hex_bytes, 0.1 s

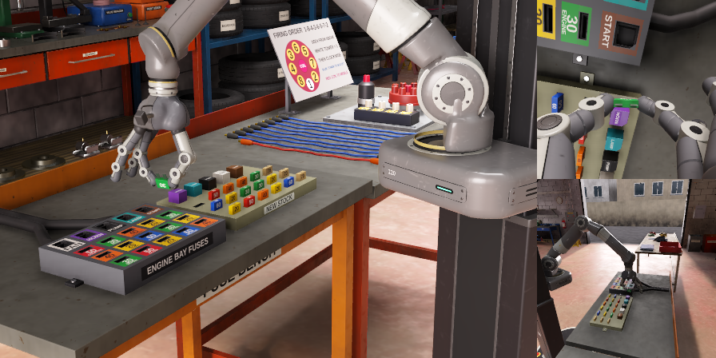R -232 498 1667, -5 100 -8, -91 -1 41, 26, tips 0 -26 175, 30 98 175, 0 22 178, -30 98 175. Base. Camera 563, 0 29 96, 100 2 0

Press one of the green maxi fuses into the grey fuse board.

7A07F6802804718834EE28008008008007F28018007F28008007ED807800800800
